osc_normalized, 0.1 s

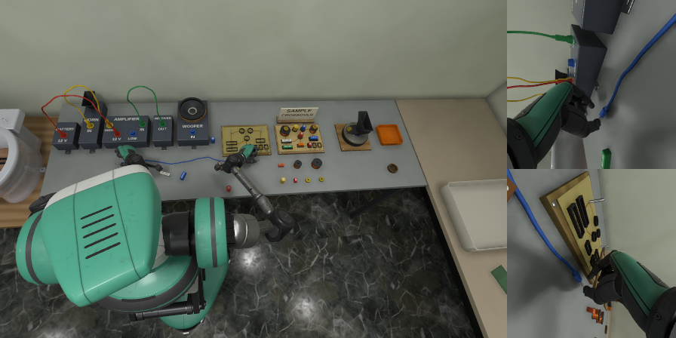R 458 -415 831, -3 -68 -74, 99 -10 5, 6, tips 15 31 124, 16 62 125, 6 44 74, -10 40 66, -22 39 60. L 479 205 831, 0 67 -74, -100 -3 -3, 13, tips 15 -27 124, 15 -67 125, 6 -43 74, -10 -41 66, -21 -39 59. Base. Camera -136 -226 2003, 41 -14 -90, -11 -99 10

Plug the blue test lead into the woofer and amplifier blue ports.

[-0.001, -0.001, -0.030, 0.000, 0.000, 0.000, 0.87, 0.000, 0.000, 0.000, 0.000, 0.000, 0.000, 0.000, 0.000, 0.000, 0.000, 0.000, 0.000, 0.000, 0.000, 0.000, 0.002, 0.002, -0.029, 0.000, 0.001, 0.006, 0.73, 0.000, 0.000, 0.000, 0.000, 0.000, 0.000, 0.000, 0.000, 0.000, 0.000, 0.000, 0.000, 0.000, 0.000, 0.000, 0.000, 0.000, 0.000]
